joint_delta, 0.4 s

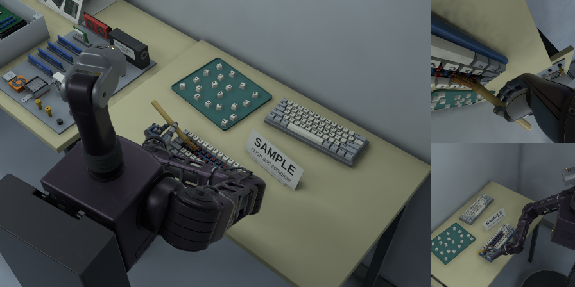R joints 48 2 -97 98 -17 -71 -44, 457 175 89, 100 0 0, 0 72 -69, 10, tips 13 27 104, 21 50 105, 5 51 105, -9 36 47, -18 35 43. Torso joints 690. Base. Camera -360 -508 1260, 54 36 -76, 53 -85 -2

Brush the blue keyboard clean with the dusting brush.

R484429543416507527459490t505523490i497489496m500488494r500500500l501499501 B500500500
